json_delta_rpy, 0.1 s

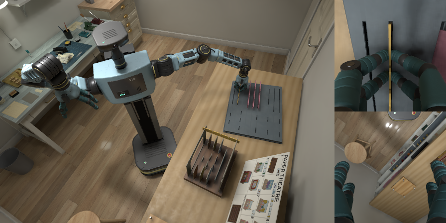R 367 -185 570, 0 0 -100, 0 100 0, 112, tips 19 -66 131, 19 66 131, -19 66 131, -19 -66 131. L 79 765 34, 0 0 -100, 55 83 0, 0, tips 19 6 130, 19 -7 131, -19 -7 130, -19 7 130. Base. Camera 968 117 1162, -61 5 -79, 25 96 -13

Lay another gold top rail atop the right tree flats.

{"left": {"position": {"x": -0.1, "y": 0.5, "z": 2.6}}}
